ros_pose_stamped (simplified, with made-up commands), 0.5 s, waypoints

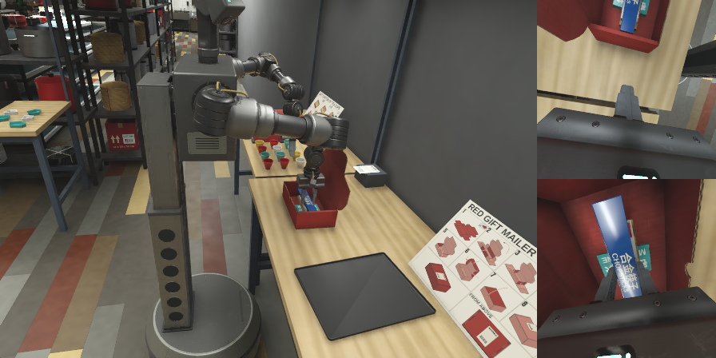R 457 26 54, 1 0 -100, -100 -3 -1, 34. L 428 266 162, 1 -34 -94, -100 -3 0, 0. Base. Camera 77 -1100 787, 15 86 -48, 99 -14 6
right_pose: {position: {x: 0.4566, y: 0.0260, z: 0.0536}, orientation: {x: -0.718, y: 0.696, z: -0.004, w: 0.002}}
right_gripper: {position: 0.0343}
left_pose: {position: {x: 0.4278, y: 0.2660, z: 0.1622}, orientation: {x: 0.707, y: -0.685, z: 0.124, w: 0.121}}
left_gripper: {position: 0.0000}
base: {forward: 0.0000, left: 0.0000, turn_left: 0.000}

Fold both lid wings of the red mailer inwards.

right_pose: {position: {x: 0.4563, y: 0.0262, z: 0.0655}, orientation: {x: -0.718, y: 0.696, z: -0.005, w: 0.003}}
right_gripper: {position: 0.0483}
left_pose: {position: {x: 0.4276, y: 0.2659, z: 0.1622}, orientation: {x: 0.707, y: -0.685, z: 0.124, w: 0.121}}
